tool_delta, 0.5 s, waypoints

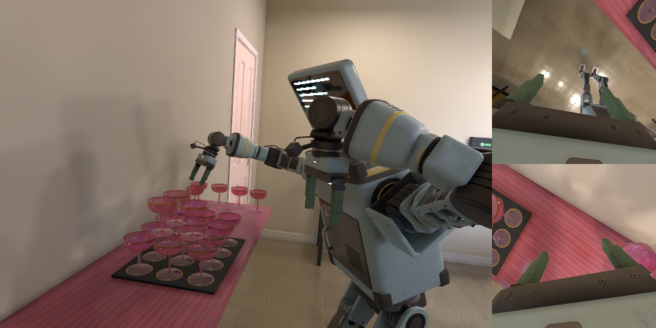R -207 298 1454, -37 90 -24, -54 0 84, 101. L 173 193 683, 0 100 0, -22 0 98, 110. Base. Camera 465, 1 14 99, 100 -6 0

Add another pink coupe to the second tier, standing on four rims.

R424634500500500500500 L500500500 B500500500
